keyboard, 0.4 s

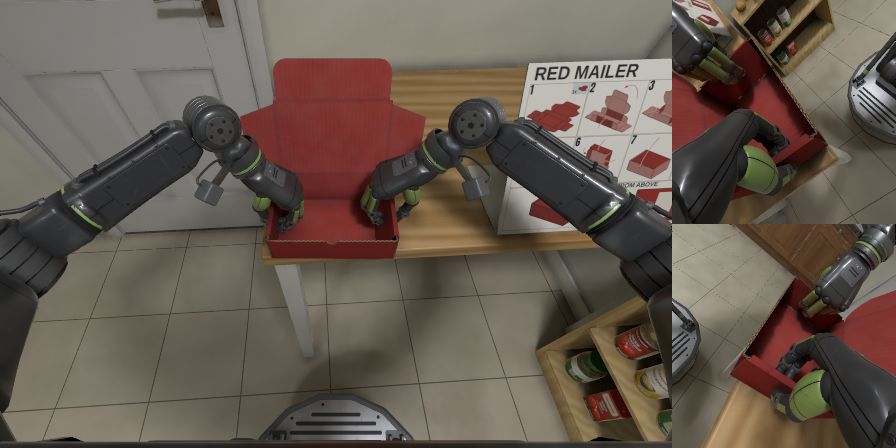R 98 483 366, 3 100 0, -100 3 0, 17, tips 15 32 123, 23 64 124, 6 63 123, -10 42 60, -21 40 54. L -112 497 361, -21 98 1, -98 -21 4, 3, tips 15 -35 123, 22 -53 123, 5 -53 122, -10 -43 56, -22 -42 51. Base. Head 0 54. Camera 1333, 0 81 59, 100 0 0

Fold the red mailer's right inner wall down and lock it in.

R> d1 s1 x17 thumb 1 6 -3 index 0 -4 -1 middle 0 -5 -2 little -1 0 -1 L> x3
